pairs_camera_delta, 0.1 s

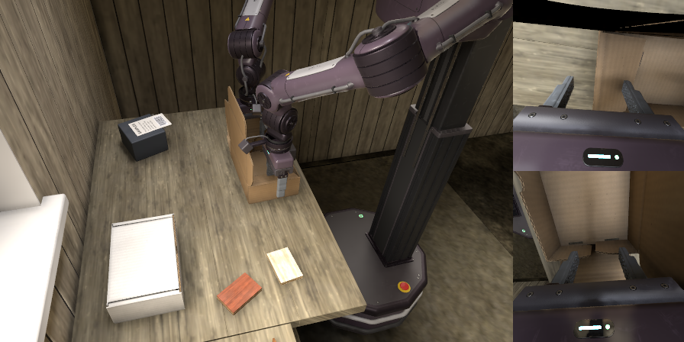R -19 -110 1157, -2 75 66, -96 16 -21, 62. L 51 29 1020, -2 75 67, -28 -64 71, 76. Base. Camera 1565, 1 -74 -67

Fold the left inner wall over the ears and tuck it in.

R: position x=+2 y=+4 z=+6 rotation rx=+0.3 ry=+0.3 rz=-0.5 grip=+1 | L: position x=+0 y=+21 z=+16 grip=-1 | base forward=+0 left=+0 turn_left=+0.0
